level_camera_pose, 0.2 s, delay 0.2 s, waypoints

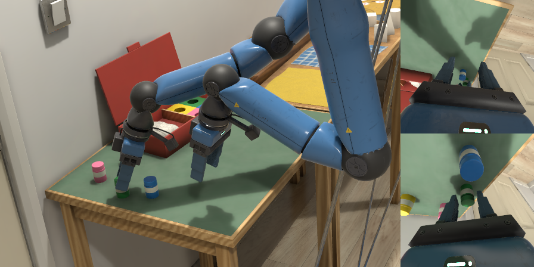R -275 809 1381, -39 92 -3, 5 -1 -100, 44. L -69 742 1288, -25 96 15, -51 0 -86, 57. Base. Camera 853, -5 45 89, 99 11 0
R431702595461592497505499400044 L483686572475596515449500414057 B500500500

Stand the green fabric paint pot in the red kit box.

R431702595461592498505500400022
